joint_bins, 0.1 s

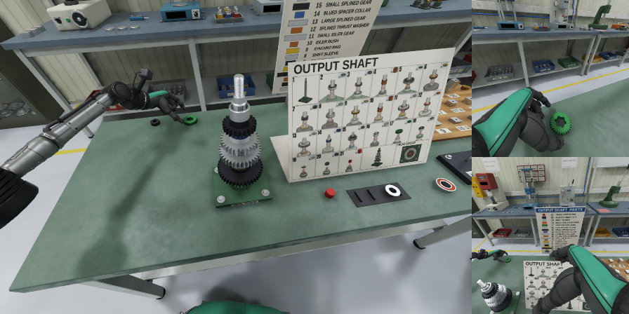R joints 125 69 -61 93 -71 86 -132, 502 -258 461, 0 61 -79, 100 0 0, 96, tips 15 -12 123, 21 106 124, 4 106 125, -13 107 122, -28 104 102. L joints 73 45 -54 59 90 -43 19, 734 282 40, 10 -60 -79, -99 -17 0, 43, tips 15 -7 125, 15 -87 125, 7 -44 74, -10 -40 66, -22 -39 60. Torso joints 155. Base. Camera 192 10 431, 66 9 -75, 11 -99 -3

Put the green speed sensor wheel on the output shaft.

128 128 128 128 128 128 128 255 128 128 128 128 128 128 128 128 128 128 128 128 128 128 128 127 126 127 127 126 131 129 123 128 128 128 128 128 128 128 128 128 128 128 128 128 128 128 128 128 128 128
